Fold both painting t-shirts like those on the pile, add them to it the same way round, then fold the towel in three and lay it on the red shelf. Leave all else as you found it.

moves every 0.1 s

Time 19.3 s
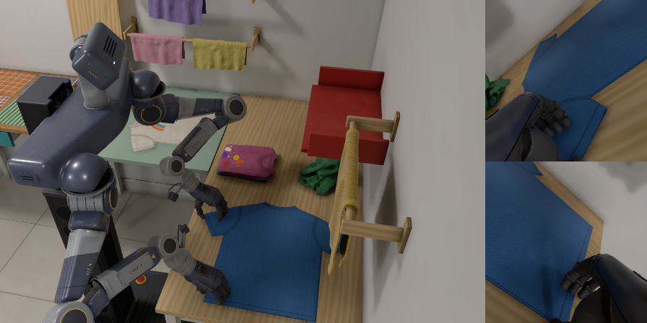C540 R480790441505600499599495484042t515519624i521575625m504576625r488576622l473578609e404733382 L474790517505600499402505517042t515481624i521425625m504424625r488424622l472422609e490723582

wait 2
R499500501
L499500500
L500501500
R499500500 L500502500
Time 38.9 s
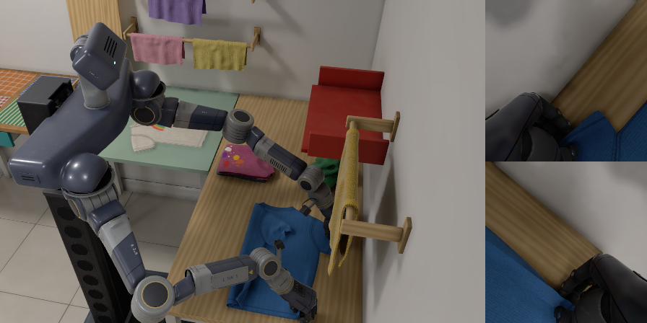C540 R543793428497600501598503480005t515535624i521556626m504555625r487555622l472557609e450729394 L577792494498600501413498549004t515464624i521443626m504447626r487445622l472444609e497721555

R496502501i500494500m500495500r500495500l500495500 L495503503t500496500i500507499m500506500r500505500l500505500
R496502501t500503501i500494500m500495500r500495500l500494500 L494503504t500496500i500507499r500505500l501505500
R496502501t500503501i500493498m500495500r500495500 Lt500495500i500507498r500505500l501504500
Rt500505500m500494499 Lt500498499i500503499
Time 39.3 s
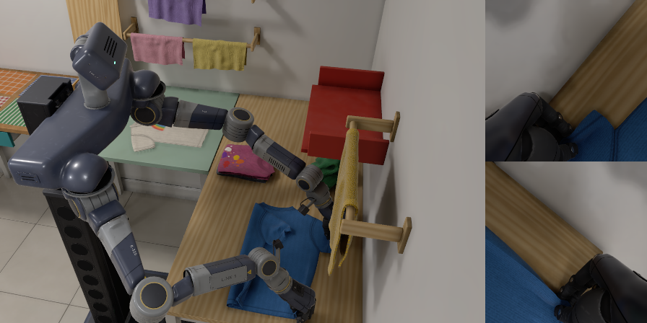C540 R543792428497600501598503480000t515537625i522552626m504552626r487549622l472550609e450729394 L576792495498600501413498549000t515462625i521447626m503450626r487451622l472450609e497721557

Rt501508497i499493497m500497498 Lt501484494i499510496m501507497
Rt502523491i498486494m500493496 Lt503472488i498517493m501510495
Rt504534484i497480491m501490494 Lt504464482i498522490m502512493
Rt505537482i496479490m501489495 L498504502i498522490m502511494
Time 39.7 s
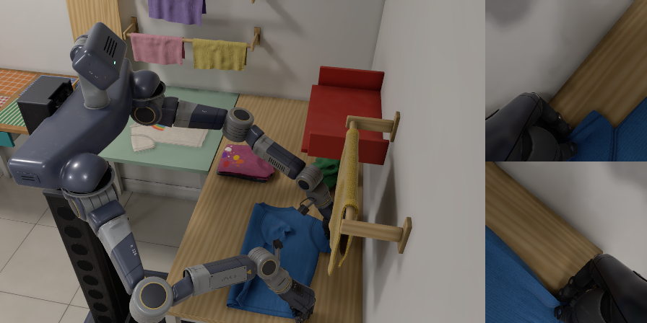C540 R542792428497600501598503480000t515537625i523549625m504550625r487547622l472549609e449729394 L576792495498600501413497549000t515461625i520447626m502453626r487453622l473451609e497721557

hold
Rm499489494
L498504501
hold
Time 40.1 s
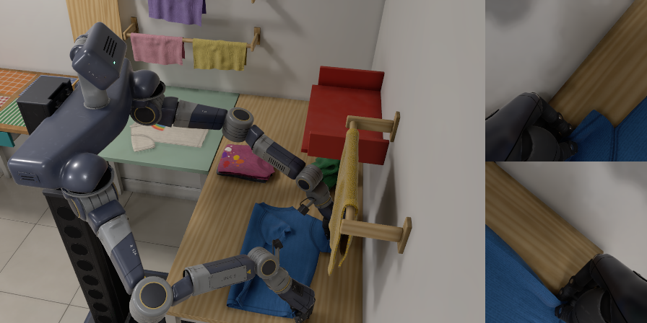C540 R542792428497600501598503481000t514538625i522550625m502549625r487547622l472549609e450729394 L576792495498600501413498549000t516460625i522447626m502453626r487453622l473451609e497721557

hold
Rm503491495
hold
R499501500500500499500 L497501501500500499500
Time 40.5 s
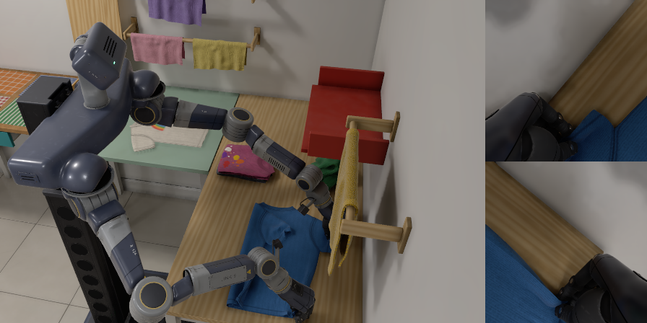C540 R542792428497600501598503481000t514538625i522550626m504549626r487547622l472549609e450729394 L576792495498600501413498549000t516460625i522447626m502453626r487453622l473451609e497721557

R498499500499500498500 L495495502499499497500
R497497500499500497500 L493490503498499496500
R496496500499500497500 L491487503497498495500
R495494501499500496500 L489486502496498494500
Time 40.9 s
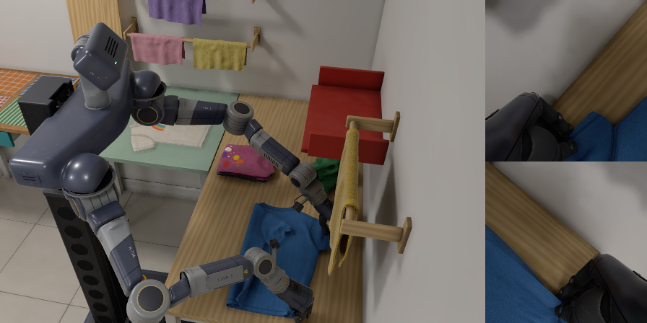C540 R542791428501600500598499481000t514538625i522550626m504549626r487547622l472549609e447730393 L574788496505600498412505546000t516460625i522447627m502453626r487453622l473451609e497719565

R495493502499500496500 L489485503497498493500
R495494501500500496500 L488485503497498493500
R495495500499500496500 L487485503497497494500e496495518
R495494501499500496500 L484486503497496494500e496497516
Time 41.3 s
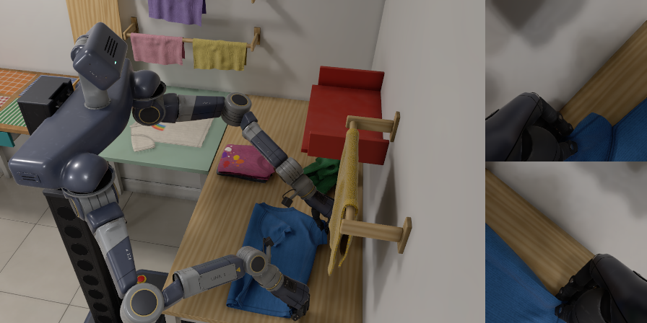C540 R540789428508600498598492481000t514538625i522550626m504549626r487547622l472549609e444731391 L569782497515599493411517542000t516460624i522447627m502453626r487453622l473451609e495717574

R494493502499500495500 L482485504497495494500
R493494502499500495500 L480485504497494494500
R492494501499500495500 L478486504498494494500
R492494502499500494500 L476488505498494495500
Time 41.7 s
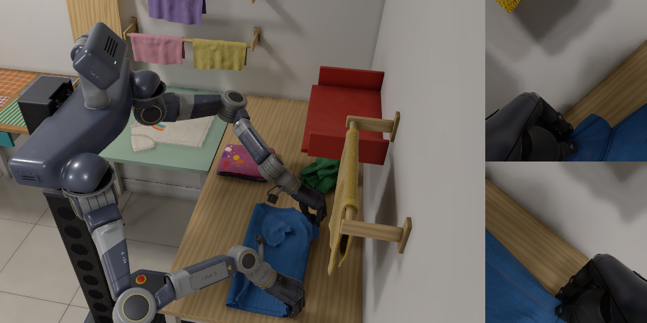C540 R537786429515599497597484481000t514538625i522550626m504549626r487547622l472549609e440733390 L560775499525596491410527534000t516460624i522446627m502453626r487453622l473451609e491719582

R491495502499500494500 L475490505498493495500e492510510
R490496502499500494500e488507498 L474493505499492495500e493510507
R490497502499500493500e487508499 L472498505499492496500e492514505
R491499502499500493500 L472501505499492496500e492516503
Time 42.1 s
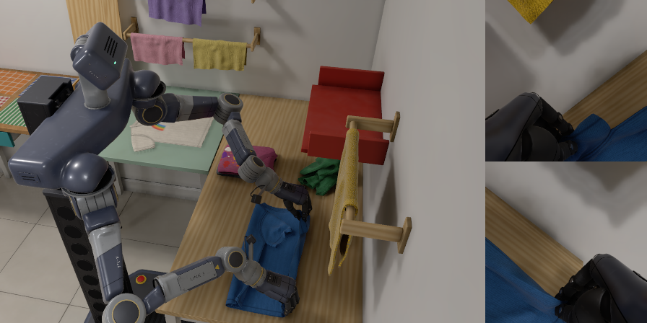C540 R534785430525597495595474481000t514538625i522550626m504549626r487547622l472549609e433737389 L549773501533594492408534522000t515460624i522446627m502453626r487453622l473451609e487725587

R491500502499500494500 L473503506500492496500e492516501
R491500502498500494500 L475505505500493497500e493515499
R491501502498500494500 L477508504500494498500e494514498
R492502502499500495500 L480511504500494498500e494514497
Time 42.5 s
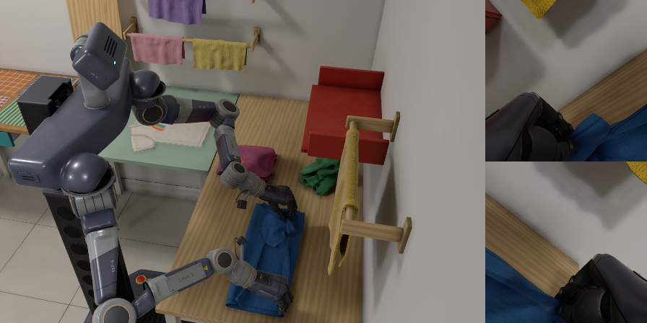C540 R531785430534594493592465482000t514538625i522550626m504549626r487547622l472549609e426742390 L539776503538592495408538512000t515460624i522446627m502453626r487453622l473451609e484732587

R494503501499500495500 L482512503500495498500e494514496
R495504501499500495500 L485513503500496498500e495512496
R495504501499500495500 L487513503500496499500
R495503502499500496500 L489512502500497499500
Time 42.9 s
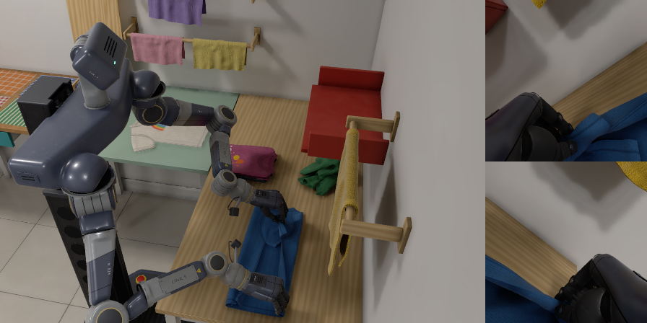C540 R529787430541591491589458482000t514538625i522550626m504549626r487547622l472549609e421747393 L533781504541591498409541506000t515460624i522446627m502453626r487453622l473451609e481737586

R496503501500500496500 L490512501500498499500
R496504501500500496500 L492512502500498500500
R496504501499500497500 L493512502500498500500
R498503500499500498500 L494509501500498499500
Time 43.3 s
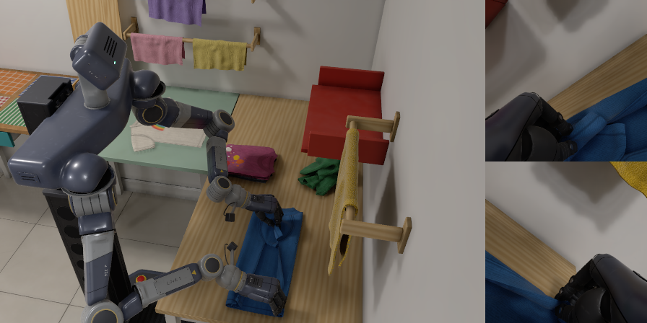C540 R528788431545589491587454483000t514538625i522550626m504549626r487547622l472549609e416751395 L530787505541591499409541503000t515460624i522446627m502453626r487453622l473451609e479741585

R499501500
R499500500500500499500
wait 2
R499499501
hold
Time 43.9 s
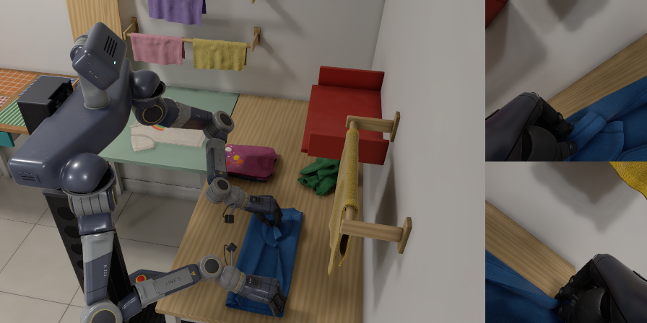C540 R528789431546588491587453483000t514538625i522550626m504549626r487547622l472549609e415752396 L529787505542591499409542502000t515460624i522446627m502453626r487453622l473451609e478742584

L501500501
L501501501
hold
hold
L499499500
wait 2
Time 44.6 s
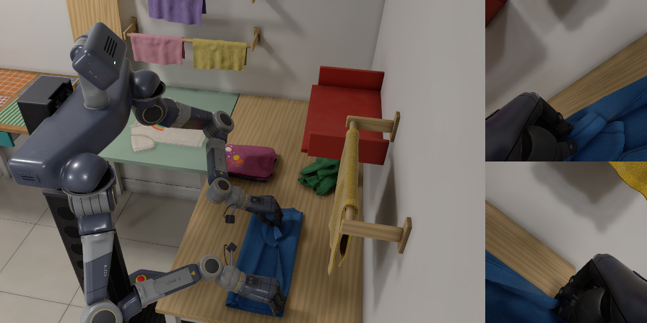C540 R528789431546588491587453483000t514538625i522550626m504549626r487547622l472549609e415752396 L530788505542591499409542502000t515460624i522446627m502453626r487453622l473451609e478742584

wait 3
R499499500
R499498500t504528487i498485493m501495496r500504501l499504501 L499498501t503474487i498517493m502504496r500496501l498496501
R499497500t502506496i499506500m500511500r499517502l498516502 Lt501496497i499498499m501490500r499483502l497485502
Rt501484500i501519501m500524500r499526500l499523501 L499498500t499519501i498483500m501474500r498474500l499473500
R498498501t503477500i503522500m500520500r500524499l501522499 L498498500t499526501i496478499m500473500r500476499l501478499
